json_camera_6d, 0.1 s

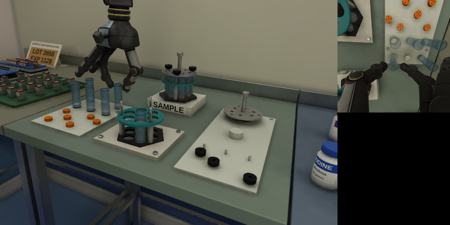R -150 -88 757, -9 92 39, -90 -25 37, 32, tips 0 -29 175, 30 123 159, 0 27 178, -30 124 158. Camera 295, 4 -93 -37
{"arm": {"position": [-0.150, -0.088, 0.757], "rotation": [-0.437, 0.318, -0.842, -0.895, -0.246, 0.371], "gripper": 0.032, "thumb": [0.000, -0.029, 0.175], "index": [0.030, 0.123, 0.159], "middle": [0.000, 0.027, 0.178], "ring": [-0.030, 0.124, 0.158]}}

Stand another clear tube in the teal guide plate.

{"arm": {"position": [-0.150, -0.088, 0.757], "rotation": [-0.437, 0.318, -0.841, -0.895, -0.246, 0.372], "gripper": 0.027, "thumb": [0.000, -0.025, 0.175], "index": [0.030, 0.126, 0.157], "middle": [0.000, 0.023, 0.178], "ring": [-0.030, 0.124, 0.157]}}
